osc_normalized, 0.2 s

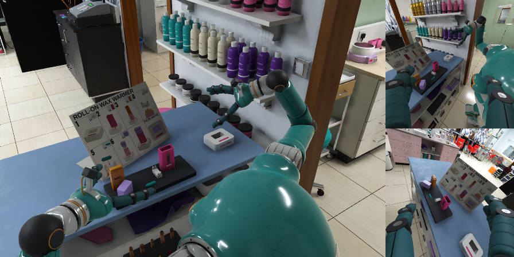R 330 -307 1213, 79 36 -50, 59 -69 42, 126, tips 0 -75 146, 12 74 147, -12 74 147. L 276 176 1242, 21 -94 -28, -98 -20 -6, 126, tips 0 75 145, 12 -74 147, -12 -74 147. Base. Camera -197 532 1752, 50 -68 -54, -81 -59 -1

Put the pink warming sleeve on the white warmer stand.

[0.000, 0.000, 0.000, 0.000, 0.000, 0.000, -1.00, 0.000, 0.000, 0.000, 0.000, 0.000, 0.000, 0.000, 0.000, 0.000, 0.000, 0.000, 0.000, 0.000, 0.000, 0.000, -1.00, 0.000, 0.000, 0.000, 0.000, 0.000, 0.000, 0.000, 0.000, 0.000, 0.075, 0.104, 0.000]
